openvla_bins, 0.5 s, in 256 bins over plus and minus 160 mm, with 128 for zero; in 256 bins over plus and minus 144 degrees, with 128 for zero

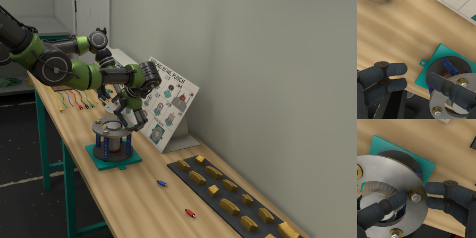R -180 34 1373, -8 89 44, 86 29 -43, 24, tips 0 -21 130, 12 19 131, -12 20 131. L -278 -72 1496, -9 89 44, 79 33 -51, 24, tips 0 21 129, 12 -20 131, -12 -19 130. Base. Camera 783, 9 -89 -44

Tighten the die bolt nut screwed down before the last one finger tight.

128 127 129 129 120 124 48 128 128 128 128 128 128 128 128 128 128 128 128 128 128 128 49 128 128 128 128 128 128 128 128 128 128 128 128
